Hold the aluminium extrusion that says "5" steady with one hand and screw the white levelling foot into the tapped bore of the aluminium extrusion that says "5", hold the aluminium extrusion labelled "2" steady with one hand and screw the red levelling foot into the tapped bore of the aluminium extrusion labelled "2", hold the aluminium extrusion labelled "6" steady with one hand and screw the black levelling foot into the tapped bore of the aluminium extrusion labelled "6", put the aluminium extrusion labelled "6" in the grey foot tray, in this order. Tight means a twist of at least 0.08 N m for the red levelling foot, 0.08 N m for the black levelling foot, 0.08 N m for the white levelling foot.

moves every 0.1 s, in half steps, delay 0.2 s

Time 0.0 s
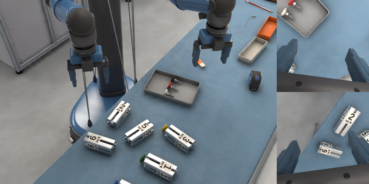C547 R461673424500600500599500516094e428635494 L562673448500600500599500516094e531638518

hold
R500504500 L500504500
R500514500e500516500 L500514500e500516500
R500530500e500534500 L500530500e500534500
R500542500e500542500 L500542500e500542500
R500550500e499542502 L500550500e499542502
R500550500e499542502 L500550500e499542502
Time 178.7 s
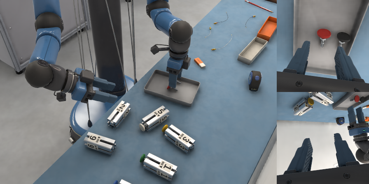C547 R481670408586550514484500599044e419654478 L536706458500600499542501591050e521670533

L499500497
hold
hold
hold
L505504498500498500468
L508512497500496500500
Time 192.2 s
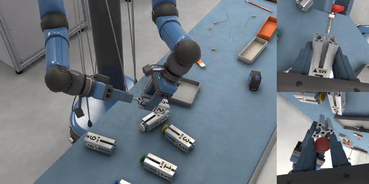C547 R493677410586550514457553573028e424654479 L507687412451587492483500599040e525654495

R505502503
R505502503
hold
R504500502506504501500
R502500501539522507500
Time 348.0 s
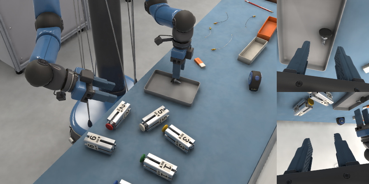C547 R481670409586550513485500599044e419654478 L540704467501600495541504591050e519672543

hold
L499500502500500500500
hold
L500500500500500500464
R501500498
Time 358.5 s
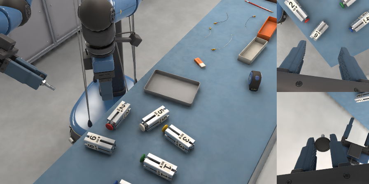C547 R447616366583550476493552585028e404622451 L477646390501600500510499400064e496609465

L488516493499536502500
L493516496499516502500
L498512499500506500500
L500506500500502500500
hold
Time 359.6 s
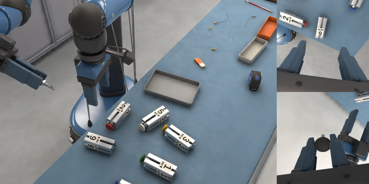C547 R447616366583550476493552585028e404623451 L473649387500600500466500406064e494602463

R500536500e500536500 L500538500e500538500
R500546500e499542502 L500546500e502542501
R500548500e499544502 L502548501e502542501
R500542500e500540500 L502542501e500540500
R501536503e500538500 L500536500e500538500
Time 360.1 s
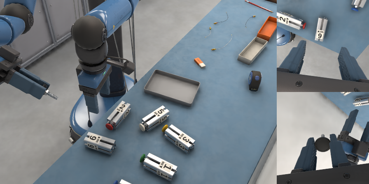C547 R447625366583550476493552585028e404631451 L473658387500600500466500406064e494611463

R501536503e500538500 L499536502e500538500
R500536500e500536500 L499536502e500538500
R500534500e498536499 L500534500e500536500
R500538500e500538500 L500536500e500538500
R500538500e500538500 L500538500e500538500
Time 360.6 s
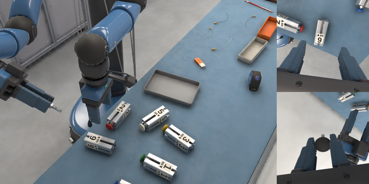C547 R447636366583550476493552585028e404642451 L473669387500600500466500406064e494622463

R499536502e500538500 L500536500e500538500
R499536502e500540500 L500538500e500540500
R501540503e500540500 L499540502e500542500
R502538501e500538500 L501538503e500540500
R500534500e500536500 L500534500e500536500
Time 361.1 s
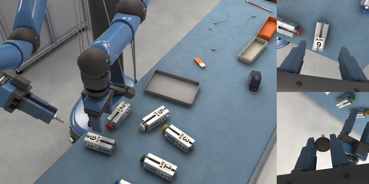C547 R447647366583550476493552585028e404653451 L473680387500600500466500406064e494633463

R500538500e500538500 L500538500e500538500
R500538500e500540500 L500538500e500540500
R500538500e500540500 L500538500e500542500
R499540502e500540500 L500540500e500542500
R499540502e500540500 L501542503e500542500
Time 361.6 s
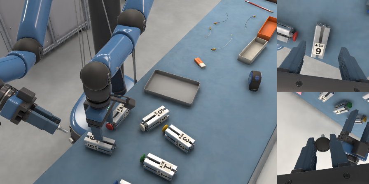C547 R447658366583550476493552585028e404664451 L473691387500600500466500406064e494644463

R499538502e500538500 L501538503e500540500
R502532501e501536498 L500532500e500536500
R502524501e500532496 L500524500e499534497
R500514500e499520497 L500514500e501522498
L500504500
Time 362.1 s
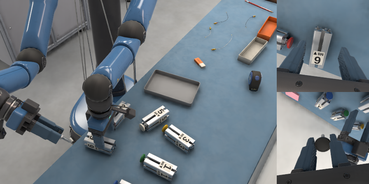C547 R447669366583550476493552585028e404675451 L473702387500600500466500406064e494655463

hold
hold
R501502503
hold
L499504502
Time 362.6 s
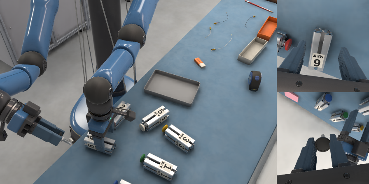C547 R447670366583550476493552585028e404677450 L473703387500600500466500406064e494657463

L500512504
L499520506500502500500
L498530504
L498536504
L500536504500502500500
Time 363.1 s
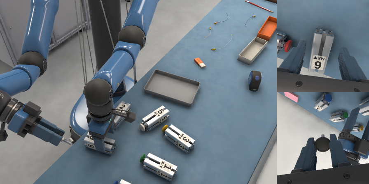C547 R447671366583550476493552585028e404678451 L473706388500600500466500406064e494660464

L499530502
L499522502
L499514502
hold
hold
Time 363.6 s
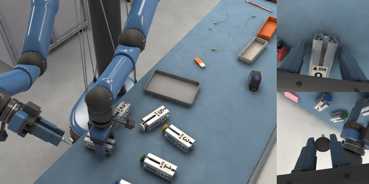C547 R447671366583550476493552585028e404678451 L472715388500600500465500406064e494663465

L502500501
hold
L500500500500500500460
L499498502500500500460
L499498502500500500460
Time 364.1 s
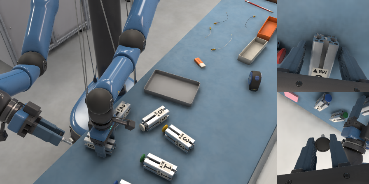C547 R447671366583550476493552585028e404678451 L473716389500600500465500406064e494664465

hold
hold
hold
hold
L500500500500500500460
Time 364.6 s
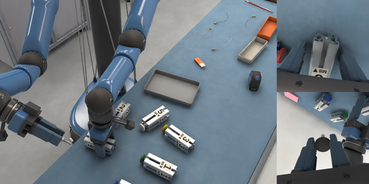C547 R447671366583550476493552585028e404678451 L472715389500600500465500406064e494664465

L500500500500500500460
L502502501500500500490
L502496501500500500490
L502472501500500500490
L500440500
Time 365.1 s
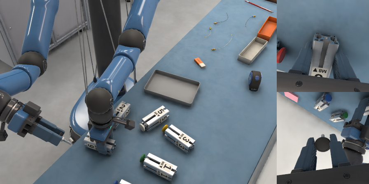C547 R447671366583550476493552585028e404678451 L472715388500600500465500406040e494664465

L500408500500498500500
L504398502500490500500
L517422498499462497500
L530456495499434493500
L537476494500420491500
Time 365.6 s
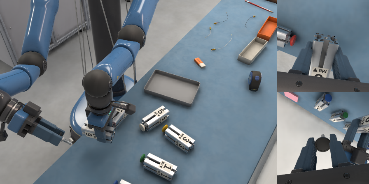C547 R447671366583550476493552585028e404678451 L473696388500600499472500404040e494658463

L537484494500418491500
L539490495502418492500
L536490496501418494500
L536490496497418496500
L536494496494418499500
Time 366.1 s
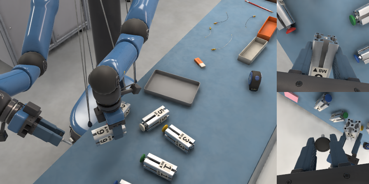C547 R447671366583550476493552585028e404678451 L483691387508600504546500411040e497650461

L536494496496418500500
L533496497498418504500
L531494496499418506500
L531496496500418509500
L531496496502418510500
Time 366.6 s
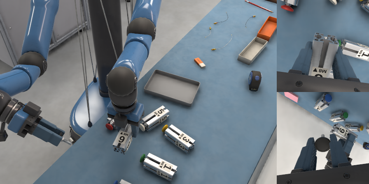C547 R447671366583550476493552585028e404678451 L493690385503600506596498471040e503648459

L531496496505418512500
L528494494506420514500
R505498503500498500500 L528496494508420515500
R526496507500490500500 L528496494511420517500
R552494514498482499500 L527496492513420518500
